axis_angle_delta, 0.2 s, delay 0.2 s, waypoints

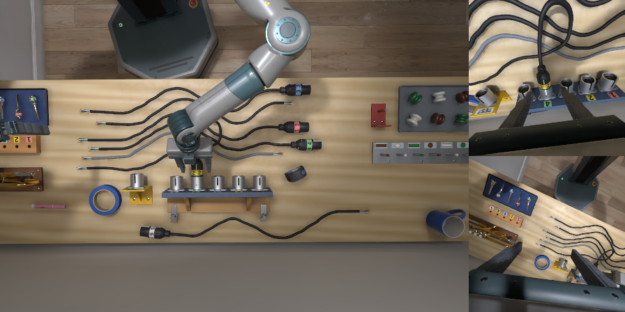R 518 -308 365, 0 0 -100, 0 100 0, 128. L 729 64 115, 48 -13 -87, 26 96 0, 75. Base. Camera 676 216 1132, 5 -2 -100, 28 96 0

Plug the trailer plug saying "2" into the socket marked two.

right position: 0.0 0.0 0.0; rotation: -0.63 -0.78 0.00 0.1
left position: 0.0 -0.2 -1.5; rotation: -0.09 0.99 0.09 0.3; gripper: 6.4
base: -0.1 0.0 0.0
